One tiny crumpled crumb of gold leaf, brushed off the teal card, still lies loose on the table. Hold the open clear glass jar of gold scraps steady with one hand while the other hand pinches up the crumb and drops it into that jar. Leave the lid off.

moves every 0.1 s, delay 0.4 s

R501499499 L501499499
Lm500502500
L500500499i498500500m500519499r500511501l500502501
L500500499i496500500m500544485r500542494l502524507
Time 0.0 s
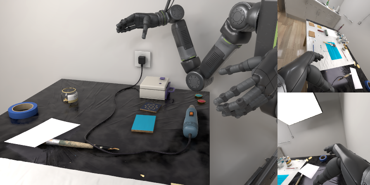C522 R492536511452550428412470538096t515488623i521606624m504606625r487607622l472604602e567589517 L547548383423548541529469591096t515512623i521394624m504394625r487393622l472396602e616516314

Li495500500m502555462r502563467l506554496
Lm502541456r503551448l507561468
Li498500500m502517469l505539455
Ll501511465
Lm500501494l500500486
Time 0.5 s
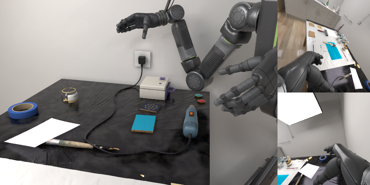C522 R492536511452550428412470538096t515488623i521606624m504606625r487607622l472604602e567589517 L547548383423548541529469591080t515512623i517394624m504439609r488437613l474423609e616516314

Li500501500m500500496r500499495l500499493
R491505501500501498500t500505501i500495501m500495500r500495500l500497502 L494504499497503497500t500494501i500506501
R477515505501504496500 L483511499492507493500t500489501i500511501
R466523508502505494500m500495500r500495500l500497502 L474517499488509490500t500488501i500514498
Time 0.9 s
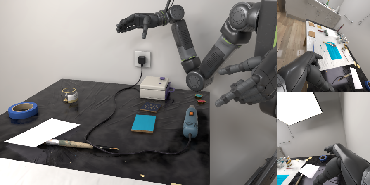C522 R492536511452550428412470538096t515488623i521606624m504606625r487607622l472604602e567589517 L547548383423548541529469591072t515512623i515395624m506456578r490461571l478462563e616516314

R462526509502506493500t500506501i500497500m500499500 L471519498487511488500t500489499i499514492
R461527509501506493500t500501500i500499500m500499500 L471520499487511488500t500489494i500514485
R461527509501507493500t500499500 L472520499486511488500t500487485i501511485
R461528509501507493500i500501500 L472521499486511488500t500489484i501510491
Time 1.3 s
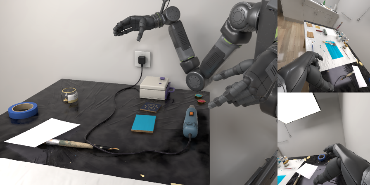C522 R484542513452554431412475541093t515493624i521601625m504601625r488602622l472601604e566589517 L541553383431559542534476591056t515502624i516407625m506456575r490460566l478461559e613514316

R462527509502507493500t500499500i500501500 L472520500487511489500t500492488i501510497
R461528509502507492500 L473521500486511488500t501490495i501511500
R461529509501507492500 L473521501486512488500t502490498i501505500
R462530508501507493500 L473522501486512488500t501494500i500501500
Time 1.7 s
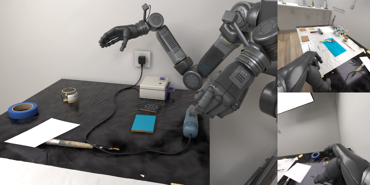C522 R467554517452559435414484548092t515493624i521600625m504601625r488601622l472601604e562587517 L529563383450578537546487588031t516486612i516424608m506456575r490460566l478461559e605512321

R463530507502507493500 L475523501486511489500t500496498i501505497m500500498r500500498l501499499
R464531506502507493500 L476524502486511489500t499504500i500502500m500500499r500500499l501500500
R465532505502507493500 L477525502486511488500t500499500r499500500
R470532502501505495500 L481526502489509491500t501497501m500500501r500500501l500500501
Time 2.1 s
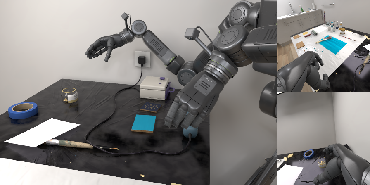C522 R450568522454566441417493556092t515493624i521600625m504601625r488601622l472601604e555583517 L518573383470592527559495581016t517475606i517432608m506456575r490460566l478461559e595511330

R478528500 L487524502494505496500t501496500
R488519498 L493516501498502499500t501496499i501505498
R497507498500501500500 L499506500t501491496i502511495m500500497r500500497l500500498
Lt500499500i500499500m500500501r499500500l501500500
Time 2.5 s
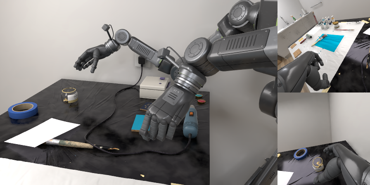C522 R435582524456572446422500562092t515493624i521600625m504601625r488601622l472601604e546578515 L508584384489599512570499571014t517475607i517434608m506456574r490460566l479461559e585513342

R502498500 L502499499m500500501r500500501l500500501
Ll500500501
hold
hold
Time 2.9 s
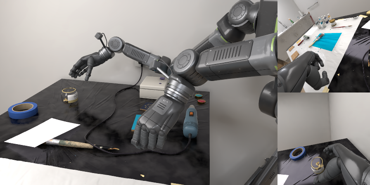C522 R432588524456572446422500563092t515493624i521600625m504601625r488601622l472601604e545577513 L506589384490599510571500570004t518468604i519441605m506456573r490460565l479461558e583516344

R502496499 L502498500
hold
hold
hold
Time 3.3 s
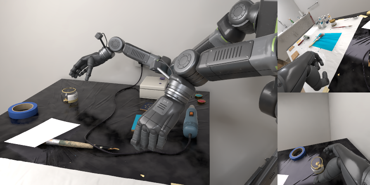C522 R432588524456572446423500563092t515493624i521600625m504601625r488601622l472601604e545577513 L506589384490599510571500570011t517471606i518434608m506456574r490460566l479461560e583516344

R493511499
R485524497
R483530493
R484528491
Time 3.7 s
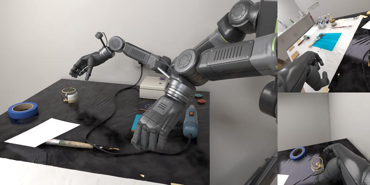C522 R432587524456572446423500563092t515493624i521600625m504601625r488601622l472601604e545577513 L506589384490599510571500570011t517471606i518434608m506456574r490460566l479461560e584516344

R487524489
R490519489
R493515490501500500500
R495510493
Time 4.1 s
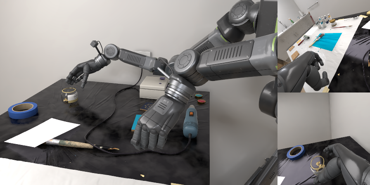C522 R425599522456572446422500563092t515493624i521600625m504601625r488601622l472601604e540574510 L506589384490599510571500570011t517471606i518434608m506456574r490460566l479461560e584516344

R498504496
R501500498
hold
Rt500503500i500497500m500497500r500497500l500498501
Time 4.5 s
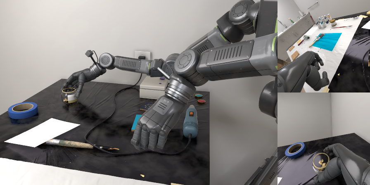C522 R421606518456572446422500563092t515493624i521600625m504601625r488601622l472601604e538573508 L506589384490599510571500570011t517471606i518434608m506456574r490460566l479461560e584516344

Rt500509500i500491500m500492500r500492500l501494503
Rt500512500i500488500m500488500r500488500l501491504
Rt500511500i500489500m500488500r500489500l500491504
Rt500509500i500495500m500497500r500494500
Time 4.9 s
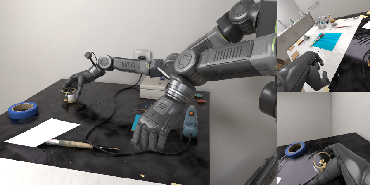C522 R421607518456572446422500563091t515494624i521600625m504600625r488600622l472600605e537572507 L506589384490599510571500570011t517471606i518434608m506456574r490460566l479461560e584516344

Rt500501500m500499500r500499500l500499500
Rt500510500i500495500m500497500r500496500l500496500
Rt501521499i500489500m500493500l500495500
Rt502530496i500484499m500491499r500496500
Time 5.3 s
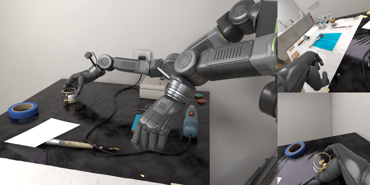C522 R421607517456572446422500563067t515506624i521587625m504588625r488587622l472590609e537572507 L506589384490599510571500570011t517471606i518434608m506456574r490460566l479461560e584516344

Rt501526497i500485499m500492499
Rt501523497m500491499r500497500l500498500
Rt501520498i499488500m500492499
Rt501517499i499490500m500493499
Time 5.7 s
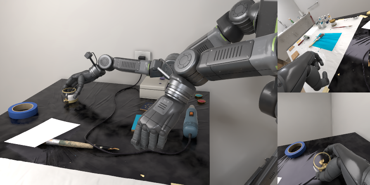C522 R421607517456572446422500563064t515508625i521587625m504588625r488584622l472585609e537572507 L506589384490599510571500570011t517471606i518434608m506456574r490460566l479461560e584516344

Rt500515499i500491500m500494499
Rt500513499i500490500
Rt500513499i500491500m500495500r500499500
R501498500e502497511
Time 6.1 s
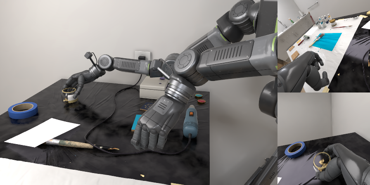C522 R421607517456572446422500563064t516508625i521587625m504588625r487583622l472583609e537572507 L506589384490599510571500570011t517471606i518434608m506456574r490460566l479461560e584516344

Ri500492500e503495518
Rt500513500e503493520
Re503492518
Re502491518
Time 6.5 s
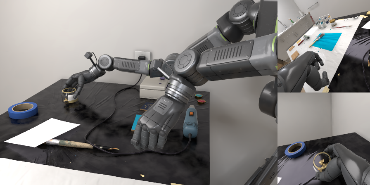C522 R420607517456572446422500563065t515507624i521587625m504588625r487583622l472583609e537572508 L506589384490599510571500570011t517471606i518434608m506456574r490460566l479461560e584516344

Rt500515499e501490517 L501499499
Rt500517499i499490500m500495499r500498500e500489516
Rt500518498e500488514
Re499489512
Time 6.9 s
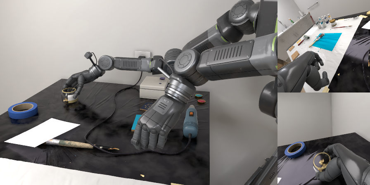C522 R420607518456572446422500563065t515507625i521587625m504587626r487583622l472583609e539569517 L506589384490599510571500570011t517471606i518434608m506456574r490460566l479461560e584516344

Rt500517499
Rt500515499
Rt500513500i500492500
Rt500512500m500496500
